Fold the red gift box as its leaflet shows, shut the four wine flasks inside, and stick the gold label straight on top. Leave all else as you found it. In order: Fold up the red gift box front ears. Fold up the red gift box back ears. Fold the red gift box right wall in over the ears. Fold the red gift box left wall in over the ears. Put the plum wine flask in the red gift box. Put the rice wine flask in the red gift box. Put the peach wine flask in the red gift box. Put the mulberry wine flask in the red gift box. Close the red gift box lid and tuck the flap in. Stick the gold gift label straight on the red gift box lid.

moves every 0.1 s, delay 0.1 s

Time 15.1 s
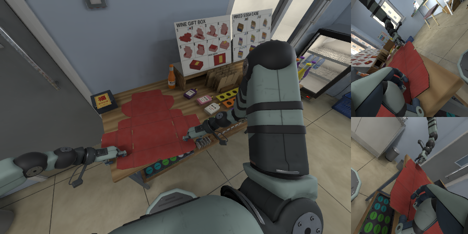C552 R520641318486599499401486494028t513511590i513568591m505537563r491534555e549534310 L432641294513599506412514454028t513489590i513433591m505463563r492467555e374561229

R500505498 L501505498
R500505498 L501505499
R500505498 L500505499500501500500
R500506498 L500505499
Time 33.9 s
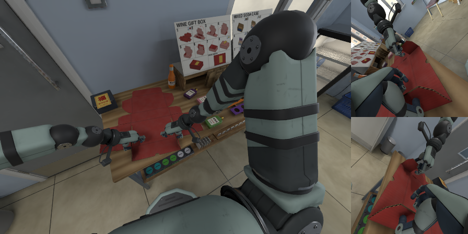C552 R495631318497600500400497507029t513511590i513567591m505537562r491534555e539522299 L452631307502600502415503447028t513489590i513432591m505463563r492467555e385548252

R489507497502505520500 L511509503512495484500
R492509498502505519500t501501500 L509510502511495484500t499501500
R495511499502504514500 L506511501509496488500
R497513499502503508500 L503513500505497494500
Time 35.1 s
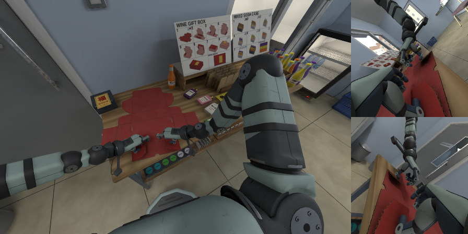C552 R486637316460592508410460517028t513511590i513567591m505537562r491534555e552541314 L461637310532591525429541443029t513490591i513432591m505463563r492467555e378567248

R504467518501495496500 L489467514499504504500
R509481531502495495500 L478481523499505505500
R513494543502495495500t500501500 L468494531499505506500
R516502549503495495500 L463501535500505506500
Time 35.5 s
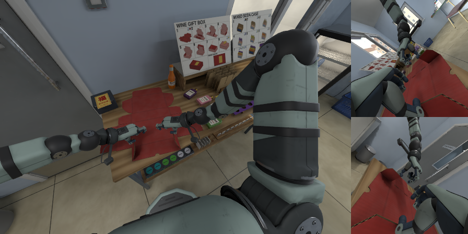C552 R487624325465594506407465510029t513510591i513567591m505537562r491534555e552528306 L456624317528593522423536447029t513489591i513432591m505463563r492467555e379557248

R517507550503496495500 L462506535500505506500
R517509548503496495500 L462509534500504506500e508504518
R517511548503496495500 L462511533500503506500
R517514547504497495500 L463514533501503506500
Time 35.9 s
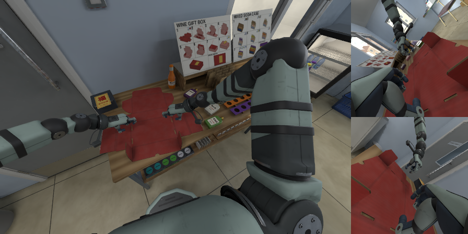C552 R494626345472596507404472502028t513511591i513567591m505537562r491534555e553534309 L440626331521596520417528453029t513489591i513432591m505463563r492467555e382556253

R516516547504498495500 L464516533501503507500
R516518546504498495500 L464518532500503507500
R515518543503498495500 L466518530500502506500
R513518538503498496500 L470519526501501505500
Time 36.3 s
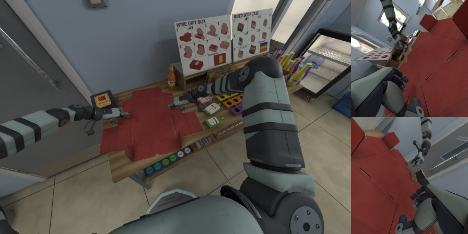C552 R501632362478597510402478497028t513511591i513567591m505537562r491534555e553547316 L426632343515597520413522457029t513489591i513432591m505463563r492467555e388560263

R509518525 L480518517501501503500
R505517511502500499500 L491517507
R502513502 L498513501501500501500
R500509499 L500509499
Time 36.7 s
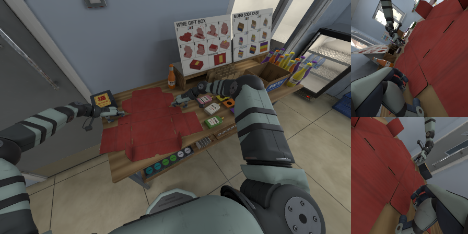C552 R506641376483598512402483494028t513511591i513567591m505537562r491534555e554561320 L415641353510598519411517459029t513489591i513432591m505463563r492467555e393568270

R500505499 L500505499
R500502499
Lt499500500
Rt500499500
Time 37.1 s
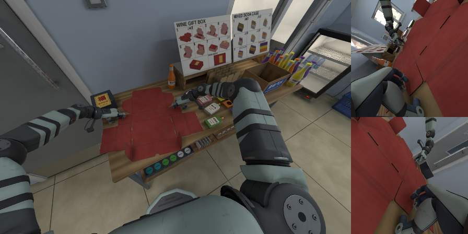C552 R506644377483598513402483494028t513512591i513567591m505537562r491534555e554563321 L415644354509598520410517459029t513489591i513432591m505463563r492467555e394569272

hold
R495501497 L505501501
R489501494 L511501503
R485501493500501500500 L515501503500501500500
R484501494 L516501503
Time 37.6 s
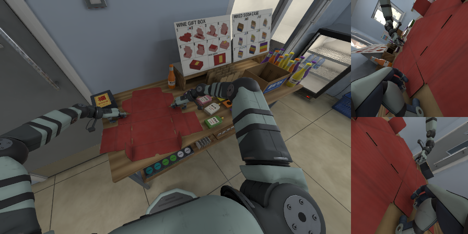C552 R505644376483598513402484494029t512511590i513567591m505537562r491534555e552562321 L416644354509598520410517459029t512489590i513432591m505463563r492467555e395569272

R488501495 L512501502
Lt501498500
Rt503503499
Rt503505499 Lt502495499
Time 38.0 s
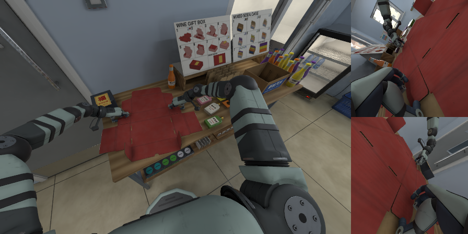C552 R501644376484598514401485496032t511507591i513567591m505537562r491534555e550561321 L419644356508598520410516459032t512493591i513432591m505463563r492467555e396569274

Lt502494499
R493502497t503506499 L508502500
R492502496 L509502501t502493498
R491500496t503507498 L509500501
R492496496t504508498 L509496501t503492498
R492493496t504509497 L509492500t502492497
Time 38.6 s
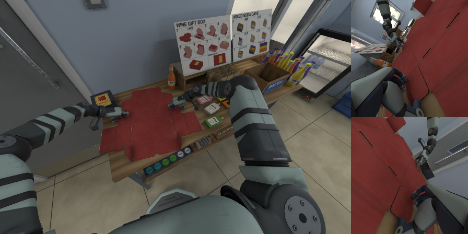C552 R501643376485598514401485496032t512507592i513567591m505537562r491534555e550560321 L419643356508598520410515459032t512492592i513432591m505463563r492467555e396569274

R491490496 L510489500t502491496
R491490495500499502500t503510495 L510490499t502490496
Rt502510495 Lt502490495
Rt502510494
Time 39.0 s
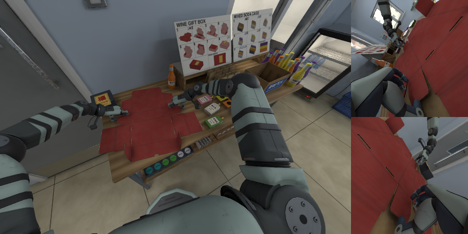C552 R501641375485598514401485495031t513509592i513567591m505537562r491534555e550558320 L419641355508598520410516459031t512491592i513432591m505463563r492467555e395567273

R490498496 L511499501t503491494
Lt503491494
R490494495500499504500t501509494 L512495501501501496500t503491494
R489489495500499507500t501509493 L512490500502502494500t503491494
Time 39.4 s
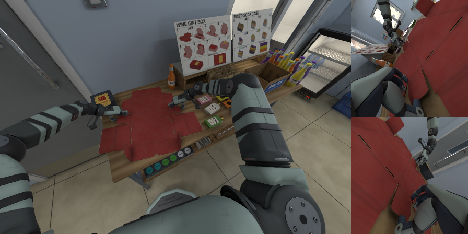C552 R501641375485598513401485495030t514510592i513567591m505537562r491534555e550558320 L419640355508598520410515458029t512490592i513432591m505463563r492467555e395566273

R488486495500499510500 L514487500504502492500
R487485494499498511500 L515487500505502491500t503493494
R486489494499498510500 L515491501504502492500
R488496495499499507500 L513497501502502493500
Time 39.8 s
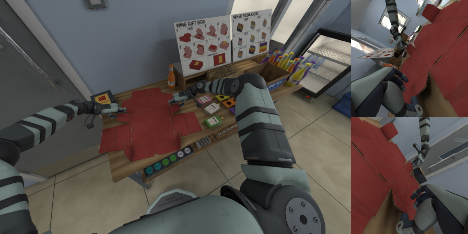C552 R500634376473595513404474494023t513516588i513567591m505537562r491534555e554558321 L420634356517595525412526461023t512484589i513432591m505463563r492467555e393567271

R496502498499499505500t501500498 L505503499501502495500t503500498
R505505500499499505500t501496499 L495506496500501495500t503504500
R512507502t501494500 L489508495t503506501
R514506502t501493501 L487507494501500498500t502507501
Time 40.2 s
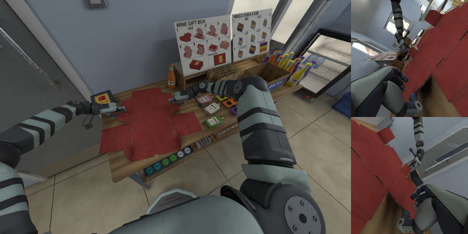C552 R501634375467594512406467493020t514519587i513567591m505537562r491534555e557561320 L419633355524594525413533463021t515481587i513432591m505463563r492467555e392569269

R512502501t499493502 L489503495t499507502
Rt499494502 Lt497506502
hold
hold
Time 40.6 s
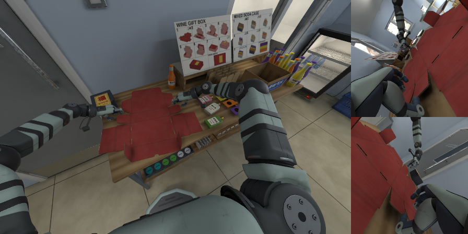C552 R504635376466593512406467493027t514513590i513567591m505537562r491534555e560564320 L416635354525593527413534464028t514488590i513432591m505463563r492467555e390571268

hold
R500500498
R500499497
hold
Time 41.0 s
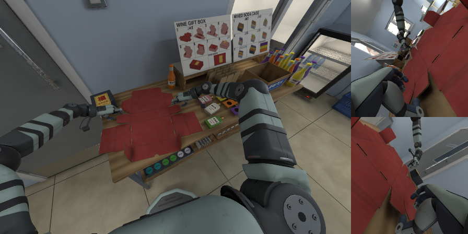C552 R504635375466593512406467493028t513512590i513567591m505537562r491534555e560564320 L416635354525593527413534463029t513489591i513432591m505463563r492467555e391571268

hold
hold
R499508498 L499508497
R498516497 L497516497
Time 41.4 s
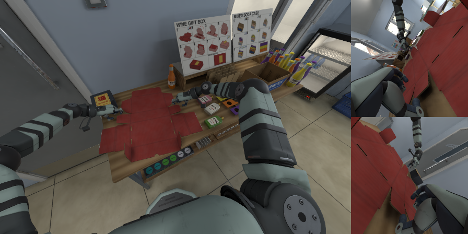C552 R504635375466593512406467493028t513512590i513567591m505537562r491534555e560563320 L416635354525593527413534463029t513489591i513432591m505463563r492467555e391571268

R496519496500500501500 L500519498
R493515497 L505515500
R489509496500500498500 L511508502499500502500
R487503495500501493500 L514503502497499506500
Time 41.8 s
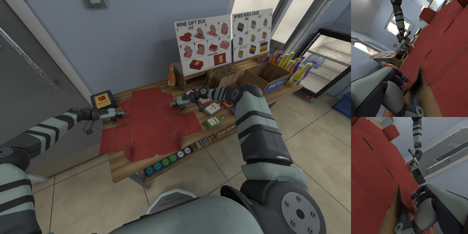C552 R502643374466593512406466493028t513512590i513567591m505537562r491534555e559568321 L417642354525593527413534463029t513489590i513432591m505463563r492467555e391576269

R489501495500502488500 L512502502495498510500
R493500497501502485500t500499500 L508501501494498514500
R496497499501503482500 L505497501492497516500e515479512
R497494499501503481500 L504493501492497517500
